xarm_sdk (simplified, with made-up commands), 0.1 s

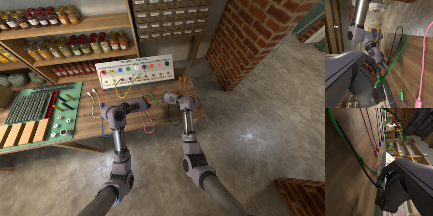R 658 -30 860, 72 18 -67, -9 98 16, 0, tips 13 39 108, 21 52 110, 5 44 71, -11 40 63, -27 38 56. L 563 111 945, 74 -13 -66, 6 99 -13, 4, tips 16 -31 109, 22 -55 109, 5 -45 63, -12 -43 56, -28 -41 50. Base. Head 0 63. Camera 223 0 1538, 45 0 -89, 0 -100 0
right.set_servo_cartesian([658.3, -30.2, 860.1, 166.4, 46.5, 175.5])
right.set_gripper_position(0)
right.move_thumb(13.1, 38.9, 107.9)
right.move_index(21.3, 52.0, 109.7)
right.move_middle(5.0, 43.7, 71.1)
right.move_ring(-11.4, 40.2, 63.1)
right.move_little(-27.2, 37.9, 56.3)
left.set_servo_cartesian([563.0, 111.3, 945.3, -168.5, 47.5, -174.9])
left.set_gripper_position(35)
left.move_thumb(15.9, -30.9, 108.5)
left.move_index(21.6, -54.8, 109.4)
left.move_middle(5.0, -45.0, 62.6)
left.move_ring(-11.8, -43.4, 55.7)
left.move_little(-27.9, -40.9, 50.2)
base.move(0.0, 0.0, 0.0)
head.move(-0.1, 62.9)

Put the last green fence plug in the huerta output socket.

right.set_servo_cartesian([647.8, -10.4, 863.1, 165.7, 46.4, 183.5])
right.move_thumb(16.7, 49.7, 102.5)
right.move_index(20.4, 41.1, 102.3)
right.move_middle(5.0, 43.7, 68.8)
right.move_ring(-11.4, 40.2, 60.7)
right.move_little(-27.2, 38.0, 54.7)
left.set_gripper_position(0)
left.move_thumb(17.9, -41.1, 103.5)
left.move_index(20.6, -46.7, 105.3)
left.move_middle(5.0, -45.0, 62.7)
left.move_ring(-11.7, -43.1, 55.0)
left.move_little(-27.6, -40.5, 50.6)
base.move(0.2, 0.1, 0.0)
